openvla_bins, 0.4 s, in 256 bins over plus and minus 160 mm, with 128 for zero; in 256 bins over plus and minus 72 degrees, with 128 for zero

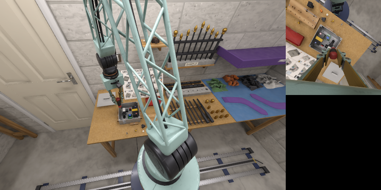R -188 42 787, 0 68 73, -83 40 -38, 31. Base. Head -51 47. Camera 1653, 0 -68 -73

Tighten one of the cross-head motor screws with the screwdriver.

128 123 123 128 126 126 0 128 128 128 128 128
